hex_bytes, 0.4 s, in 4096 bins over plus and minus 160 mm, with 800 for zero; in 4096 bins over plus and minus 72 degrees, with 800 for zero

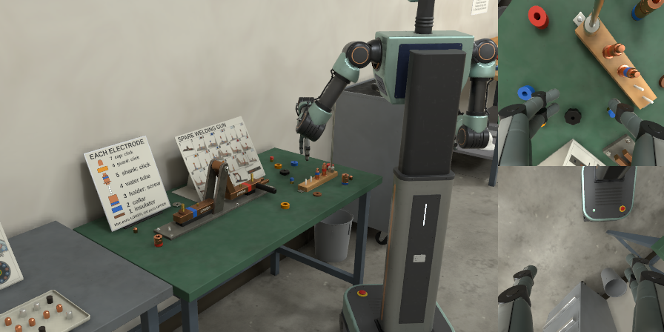R 867 794 2277, 0 100 0, -100 0 -4, 126, tips 0 -75 146, 12 74 147, -12 74 147. L 257 830 2305, 1 100 -1, 6 -1 -100, 72, tips 0 49 146, 12 -39 147, -12 -40 147. Base. Camera 940, 0 36 93, 100 1 0

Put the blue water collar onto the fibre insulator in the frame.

80080080080080080000080080080080080080080080080070839E95D8057FD7F18F38007A47FB8007FE800800813800800800800
